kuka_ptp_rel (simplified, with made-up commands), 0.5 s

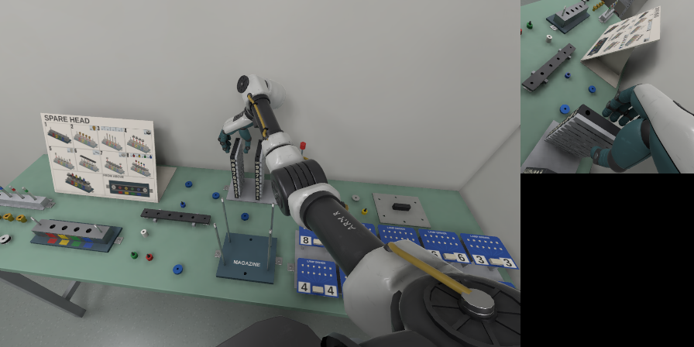R joints 59 12 50 39 -91 -58, 648 -261 202, 0 0 -100, 57 82 0, 46, tips 15 16 124, 21 77 125, 4 78 125, -12 78 122, -27 80 109. Torso joints 413. Base. Head -28 45. Camera 69 -42 713, 62 -33 -71, -47 -88 0

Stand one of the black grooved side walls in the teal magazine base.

PTP_REL {A1 -0.17, A2 0.05, A3 0.08, A4 0.06, A5 0.06, A6 -0.06}
GRIP(45.9)
